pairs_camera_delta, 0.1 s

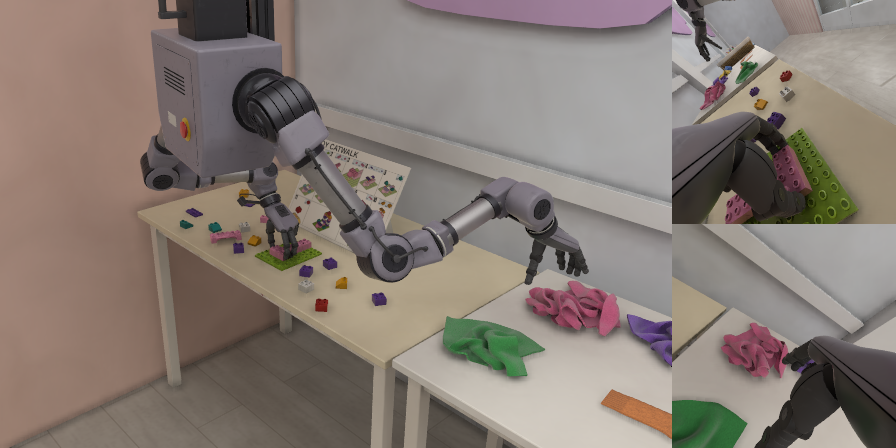R 474 110 1508, -1 91 41, 86 -20 47, 96, tips 15 -12 123, 26 105 124, 5 106 125, -16 106 122, -40 102 103. L -166 79 2020, -1 91 41, -69 -31 66, 57, tips 15 -11 124, 24 -83 125, 5 -83 125, -12 -43 56, -28 -40 51. Base. Camera 910, 1 -91 -41

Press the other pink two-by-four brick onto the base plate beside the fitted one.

R: position x=+0 y=+0 z=+0 | L: position x=-1 y=+7 z=+1 rotation rx=+0.0 ry=-0.1 rz=+0.0 grip=-15 thumb thumb_x=+5 thumb_y=-39 thumb_z=-10 index index_x=-2 index_y=+20 index_z=-3 middle middle_x=+0 middle_y=+19 middle_z=-5 ring ring_x=+0 ring_y=+0 ring_z=+0 little little_x=+0 little_y=+0 little_z=+0 | base forward=+0 left=+0 turn_left=+0.0
